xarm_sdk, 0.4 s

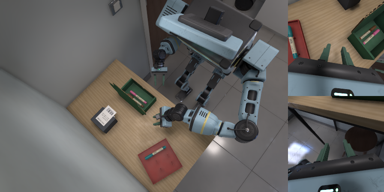R 321 -158 745, 62 54 -57, 65 -76 0, 44. L 562 29 895, 43 -45 -78, -73 -68 -1, 35. Base. Camera 728 247 2040, -19 -31 -93, -68 73 -10
right.set_servo_cartesian([321.0, -157.9, 745.5, 179.7, -55.3, 40.9])
right.set_gripper_position(343)
left.set_servo_cartesian([562.0, 28.5, 895.3, -179.4, -38.5, -47.3])
left.set_gripper_position(267)
base.move(0.0, 0.0, 0.0)

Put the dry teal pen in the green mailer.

right.set_servo_cartesian([321.2, -157.9, 745.6, 179.7, -55.3, 40.9])
left.set_servo_cartesian([626.7, 120.6, 881.8, -179.5, -44.5, -28.1])
base.move(-0.1, 0.0, 0.0)
